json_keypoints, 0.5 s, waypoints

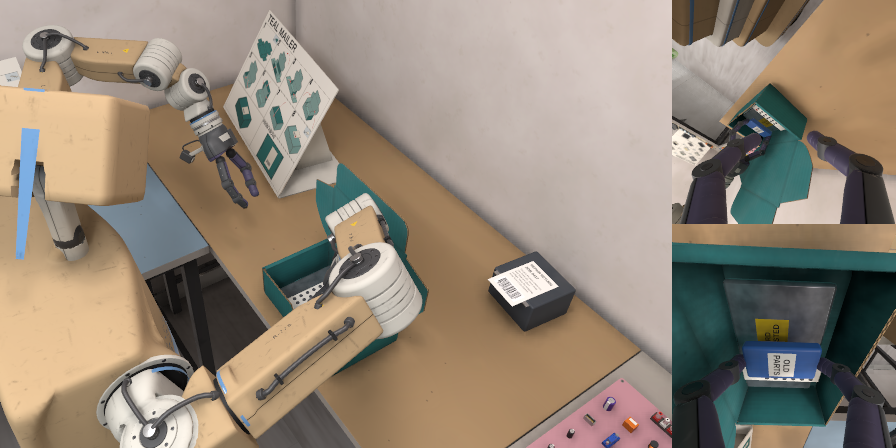R 437 -20 67, 0 30 -95, -100 0 0, 79, tips 0 -51 146, 0 45 146. L 394 234 166, 17 -62 -77, 67 64 -37, 53, tips 0 35 146, 0 -34 146. Base. Camera -34 -668 1019, 43 59 -68, 83 -56 3
{"right": {"points": [437.0, -56.0, 181.7, 486.1, -19.9, 67.2, 387.3, -19.4, 67.5], "thumb": [0.0, -50.7, 146.0], "index": [0.0, 44.7, 146.4]}, "left": {"points": [373.7, 308.2, 257.6, 418.1, 257.1, 152.1, 369.4, 210.5, 179.2], "thumb": [0.0, 34.9, 145.7], "index": [0.0, -34.2, 146.3]}, "base": [0.0, 0.0, 0.000]}

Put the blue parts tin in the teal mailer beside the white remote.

{"right": {"points": [436.2, -56.2, 151.0, 479.3, -20.1, 36.7, 393.8, -19.6, 36.6], "thumb": [0.0, -48.7, 146.0], "index": [0.0, 41.2, 146.4]}, "left": {"points": [373.3, 308.2, 257.8, 417.7, 257.0, 152.4, 369.1, 210.6, 179.3], "thumb": [0.0, 34.7, 145.7], "index": [0.0, -34.0, 146.2]}}
